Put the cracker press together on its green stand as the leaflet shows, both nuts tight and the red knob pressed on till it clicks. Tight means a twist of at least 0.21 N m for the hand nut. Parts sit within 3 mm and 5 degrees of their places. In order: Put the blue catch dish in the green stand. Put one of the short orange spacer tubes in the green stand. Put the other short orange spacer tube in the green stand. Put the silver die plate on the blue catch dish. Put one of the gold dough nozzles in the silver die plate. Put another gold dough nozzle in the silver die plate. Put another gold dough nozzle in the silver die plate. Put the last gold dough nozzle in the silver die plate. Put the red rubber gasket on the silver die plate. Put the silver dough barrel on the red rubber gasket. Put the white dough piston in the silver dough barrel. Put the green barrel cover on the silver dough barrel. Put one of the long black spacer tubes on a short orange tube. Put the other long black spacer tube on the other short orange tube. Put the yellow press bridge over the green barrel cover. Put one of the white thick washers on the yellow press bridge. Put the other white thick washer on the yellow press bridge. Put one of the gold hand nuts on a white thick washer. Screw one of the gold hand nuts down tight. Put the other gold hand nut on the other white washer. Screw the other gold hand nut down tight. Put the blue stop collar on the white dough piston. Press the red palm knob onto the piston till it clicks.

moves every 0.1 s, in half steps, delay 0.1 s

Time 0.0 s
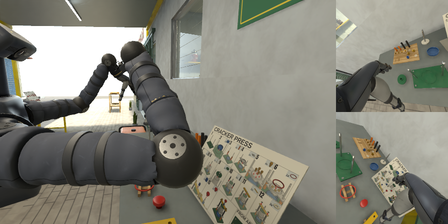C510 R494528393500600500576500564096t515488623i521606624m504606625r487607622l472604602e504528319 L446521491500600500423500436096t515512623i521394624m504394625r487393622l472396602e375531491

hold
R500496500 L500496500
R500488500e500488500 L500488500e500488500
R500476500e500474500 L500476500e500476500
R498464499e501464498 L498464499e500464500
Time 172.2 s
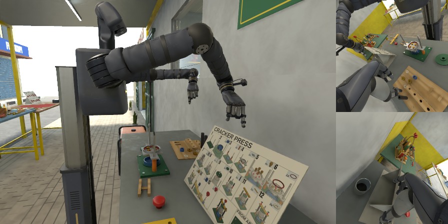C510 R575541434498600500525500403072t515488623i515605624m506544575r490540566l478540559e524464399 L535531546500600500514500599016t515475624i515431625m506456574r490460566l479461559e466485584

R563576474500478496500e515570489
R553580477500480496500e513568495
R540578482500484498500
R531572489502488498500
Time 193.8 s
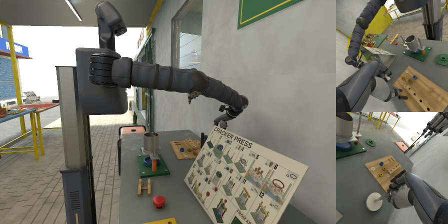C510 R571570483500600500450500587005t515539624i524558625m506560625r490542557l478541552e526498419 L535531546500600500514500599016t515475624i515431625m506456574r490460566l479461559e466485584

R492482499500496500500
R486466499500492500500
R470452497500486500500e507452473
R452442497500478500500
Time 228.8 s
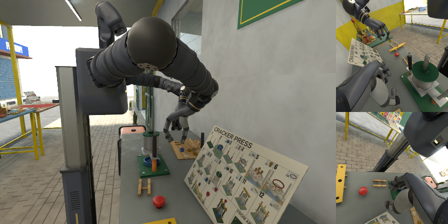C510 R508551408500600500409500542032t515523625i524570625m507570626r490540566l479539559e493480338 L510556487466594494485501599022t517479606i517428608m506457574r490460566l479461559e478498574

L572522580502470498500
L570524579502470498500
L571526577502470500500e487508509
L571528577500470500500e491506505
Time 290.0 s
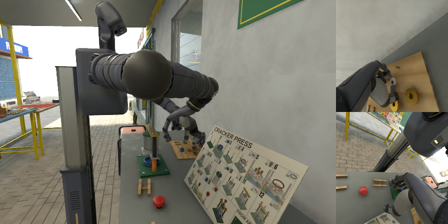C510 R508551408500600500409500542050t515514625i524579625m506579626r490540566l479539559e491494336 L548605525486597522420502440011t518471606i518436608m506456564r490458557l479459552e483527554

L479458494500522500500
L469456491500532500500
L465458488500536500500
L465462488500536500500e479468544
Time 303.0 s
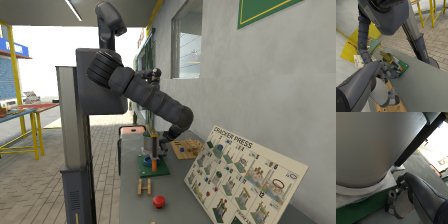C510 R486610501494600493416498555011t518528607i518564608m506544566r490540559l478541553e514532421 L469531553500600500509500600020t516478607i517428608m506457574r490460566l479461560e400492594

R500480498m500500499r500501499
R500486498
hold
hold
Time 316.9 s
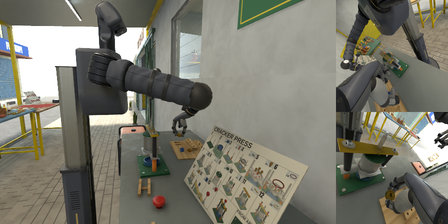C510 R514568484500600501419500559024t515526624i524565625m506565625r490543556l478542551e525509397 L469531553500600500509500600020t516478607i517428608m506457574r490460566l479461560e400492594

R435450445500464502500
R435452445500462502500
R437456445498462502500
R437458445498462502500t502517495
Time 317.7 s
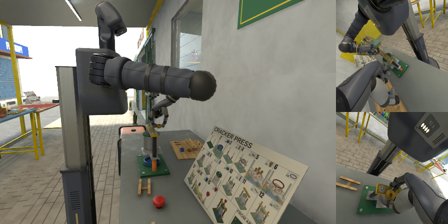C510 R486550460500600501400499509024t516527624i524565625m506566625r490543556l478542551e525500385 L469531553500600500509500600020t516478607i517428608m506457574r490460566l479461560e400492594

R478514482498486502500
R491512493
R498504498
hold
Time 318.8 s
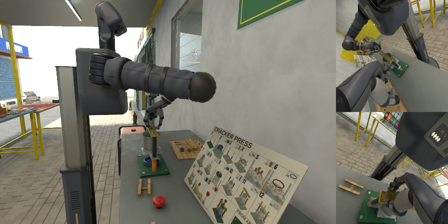C510 R482552456499600500400499500024t516527624i524565625m506566625r490543556l478542551e524501384 L469531553500600500509500600020t516478607i517428608m506457574r490460566l479461560e400492594

R500514500
R500510500
hold
hold
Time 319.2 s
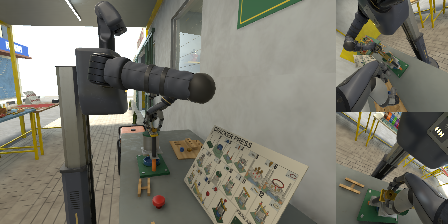C510 R483554457500600499400500500024t516527624i524565625m506565625r490543556l478542551e524502385 L469531553500600500509500600020t516478607i517428608m506457574r490460566l479461560e400492594

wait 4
R498500500
R498500500502506498500
R500500500502544498500
R500500500500586498500
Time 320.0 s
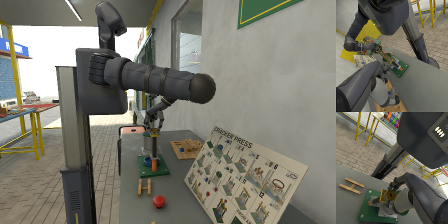C510 R483554457500600500400500502024t516527624i525565625m507565625r490543556l478542551e524502384 L470531553500600500509500600020t516478607i517428608m506457574r490460566l479461560e400492594

R500500498500606500500
R500500498502600500500
R500500500502562500500
Re492494483
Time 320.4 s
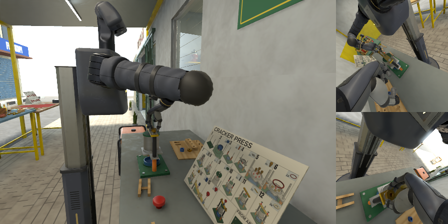C510 R483554457500600500420500560024t515527624i525565625m507566625r490543556l478542551e517501366 L469531553500600500509500600020t516478607i517428608m506457574r490460566l479461560e400492594

hold
Rt503516496i498491497m499491497
Rt502512497i498493498m500494498
Rt500504499i499498499m500498499
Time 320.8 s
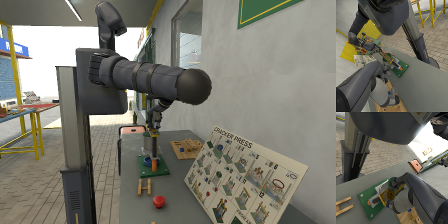C510 R483554457500600500431500573024t515527624i525565625m506566625r490543556l478542551e516500364 L469531553500600500509500600020t516478607i517428608m506457574r490460566l479461560e400492594

R500498500t499499500i500501500m501501500
Rt499498500i500502500m500503500
R500498500500494500500t500497500i500503500m500504500
R500500500500456500500t500496500i500504500m500504500
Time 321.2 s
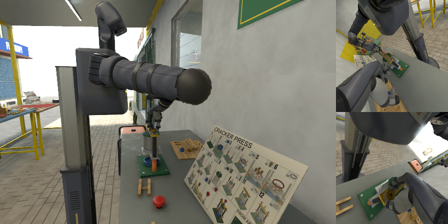C510 R483554457500600500431500573028t515525624i525567625m507567625r490543556l478542551e516500364 L469531553500600500509500600020t516478607i517428608m506457574r490460566l479461560e400492594

R500502500498414500500t500493500i500509500m500507500r500498504l500499501
R500500502498396500500t500495500i500507500m500506500r500499504l501498505
R500498504500392500500r500498507l500499504
R498500502500392500500i499501500r500500504l500499503
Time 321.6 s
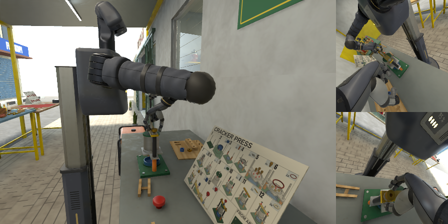C510 R483554457501600501402500517042t515518624i524575625m506575625r490542559l478540554e522501377 L470531553500600500509500600020t516478607i517428608m506457574r490460566l479461560e400492594

R498500500498392500500r500500503l500500502
R498500498498392500500r500500502
R498500498498392500500r500500502l501500502
R498500500498392498500r500500502e504460603
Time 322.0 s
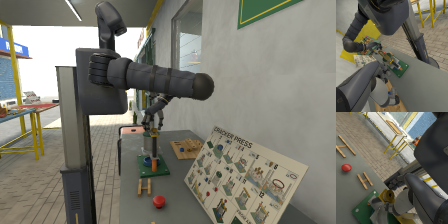C510 R482554457499600501420500439043t515518624i523576625m506576625r490541563l478540557e527501400 L469531553500600500509500600020t516478607i517428608m506457574r490460566l479461560e400492594

R500500502500392498500t500504500i500496500m500496500r500499502l501499503e500422600
R500500500500394498500i500495500m500495500e493412590
R498498498498394500500t500504500i500495500e484424583
R498498496498394500500t500504500i500495500m500495500
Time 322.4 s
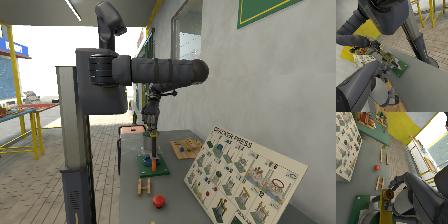C510 R482554457500600501490501400036t515521624i523572625m506572625r490540566l479539560e526488420 L469531553500600500509500600020t516478607i517428608m506457574r490460566l479461560e400492594

R500500496500400500500i500495500m500495500e490512535
R500502498500438500500t500503500i500495500m500495500e499534512
Rt500503500i500499500m500495500
Rt500504500i500501500m500495500
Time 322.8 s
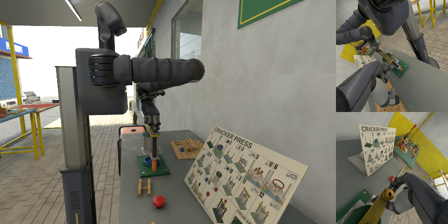C510 R482554456499600500547500412028t515524624i524568626m506566625r490540566l479539560e524486429 L469530553500600500509500600020t516478607i517428608m506457574r490460566l479461560e400492594

R500502502500508500500t500499500m500495500
R500502502500546500500t500505499i500496499m500498499l500500499e498474496
R500502500500586500500t501511497i499492498m500495497r500500497l500500498e502448482
R502498502500606500500t502517496i499489498m499493497l501500497
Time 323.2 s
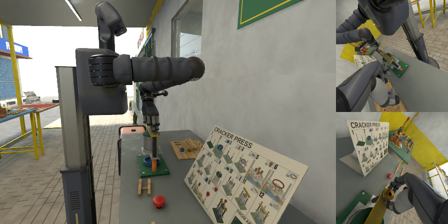C510 R482555456500600500525500403026t514525624i524568625m506564626r490540566l479539559e524484429 L469531553500600500509500600020t516478607i517428608m506457574r490460566l479461560e400492594

R502498502502610500500i499491498r500500497
R502500500502610500500t504516496i499491498m499493497r500500497l501501497e516524423
R504500498500610500500i498490497m500493497
R504500498500610500500r500500497l501500498
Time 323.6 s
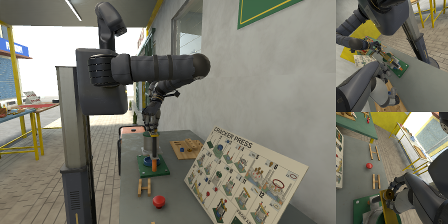C510 R482555457500600500447500415023t513527624i524566625m506563625r490540562l479539556e527483417 L469531553500600500509500600020t516478607i517428608m506457574r490460566l479461560e400492594

R502500498500608500500r500501497l500500498
R502500496502608500500
R503500494502610502500i499491498m500494498r500501497l500501498
R503500494502610502500
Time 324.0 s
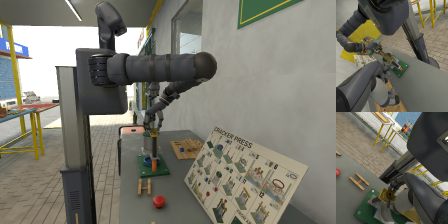C510 R482555458501600500402501481023t513527624i523566625m506563624r490541559l479539553e528485397 L469531553500600500509500600020t516478607i517428608m506457574r490460566l479461560e400492594

R501500494500610500500
R501500494500606500500t506516496r500501499l500501499e467476406
R501500492500598500500
R499500494502566502500
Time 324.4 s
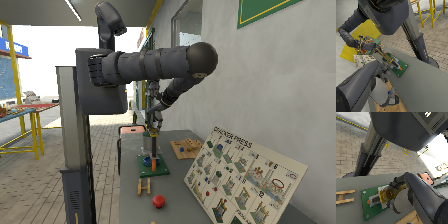C510 R483555457501600500418501557023t513527624i524566626m506563625r490541557l479541552e522483375 L469531553500600500509500600020t516478607i517428608m506457574r490460566l479461560e400492594

R497500494502526502500t507516496r500501499l500501499
hold
hold
R497498494t506514497i499491498m500494498
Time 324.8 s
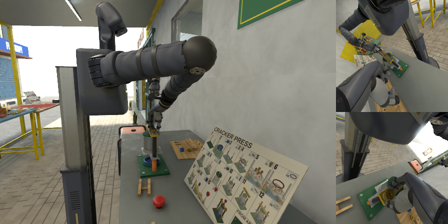C510 R483555457500600500431500572023t513527624i524566626m506563625r490542556l478542551e519480369 L470531553500600500509500600020t516478607i517428608m506457574r490460566l479461560e400492594

Rt502506499i499496499m500498499
R495498493t499500500i500501500m500501500
R494498495500494500500t500498500i500502500m500502500
R496498496498456500500t500497500i500503500m500503500
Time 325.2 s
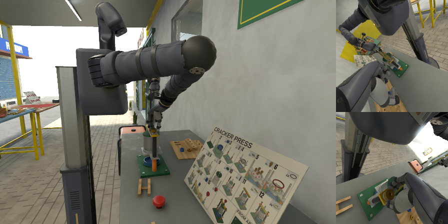C510 R483554457500600500431500572026t513526624i524568626m506565625r490542556l478542551e519480369 L470531553500600500509500600020t516478607i517428608m506457574r490460566l479461560e400492594

R498500498498414500500t501496500i500504500m500503500
R498500502500396502500t501492500i500508499m500509499r500499504l500500502
R500500504500394502500t501494500m500509499l500499504
R500500502500392500500t501496500i500504500m500507500r500497504l501498506
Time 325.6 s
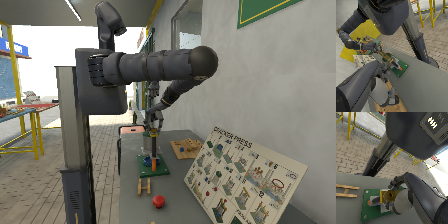C510 R482554457500600500401500517038t514520624i524574625m506572625r490542558l478542552e524484380 L469531553500600500509500600020t516478607i517428608m506457574r490460566l479461560e400492594

R498500500500392500500t501499500i500501500m500502500r500499505l500499504
R498500500498394500500r500499505
R498500500498394498500l500500502
R500500500500392498500
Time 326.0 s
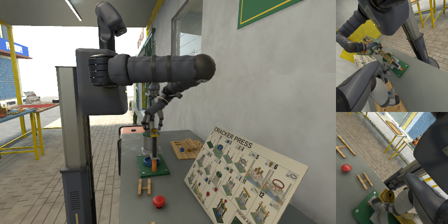C510 R482554457499600500415499448043t514518624i524576625m506576625r490540563l478540557e528486403 L469531553500600500509500600020t516478607i517428608m506457574r490460566l479461560e400492594

R500500500500392498500t500504500i500496500m500496500r500500502l501499503
R500500500500392498500t500505500i500495500
R498500498500394498500m500496500
R498500498500394498500t500504500i500495500m500496500
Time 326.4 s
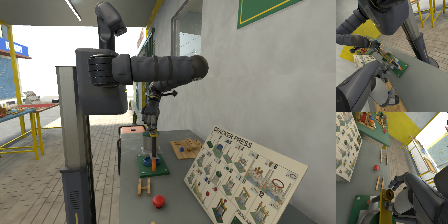C510 R482554457499600500480500402038t515521624i524573625m506574625r490540566l479539559e526484421 L469531553500600500509500600020t516478607i517428608m506457574r490460566l479461560e400492594

R500500498500400500500t500504500i500495500m500496500e490526535
R500502498498438500500i500495500m500496500e499542512
Rt500504500i499500500m500496500
Rt500499500i500501500m500496500
